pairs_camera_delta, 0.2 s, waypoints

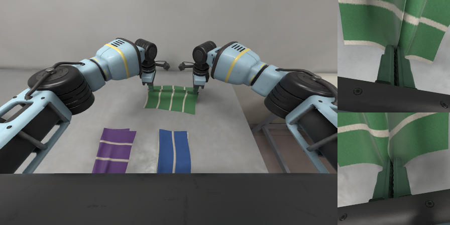R 140 -112 628, 0 58 82, 9 -81 58, 3. L -94 -127 639, -1 58 82, -9 81 -58, 3. Base. Head 0 55. Camera 1310, 0 -57 -82

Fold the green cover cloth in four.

R: position x=+0 y=-15 z=-26 rotation rx=-0.1 ry=+0.0 rz=+0.0 grip=+1 | L: position x=-1 y=-16 z=-27 rotation rx=-0.2 ry=+0.0 rz=+0.0 grip=-3 | base forward=+0 left=+0 turn_left=+0.0 | head pan=+0.1 tilt=+0.0
